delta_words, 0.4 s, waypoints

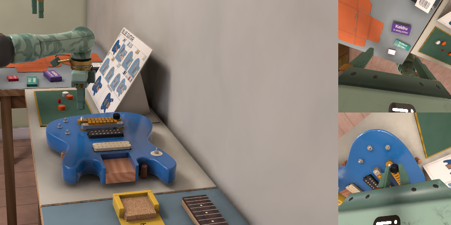R -253 512 1446, 1 100 1, -6 -1 100, 22. L -565 335 2123, 0 100 0, 47 0 -88, 110. Base. Camera 627, 2 34 94, 100 -7 0

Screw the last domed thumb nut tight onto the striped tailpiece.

R right 8 down 16 near 17 tipnear 1 cw 1 close 6 L right 0 B500500500
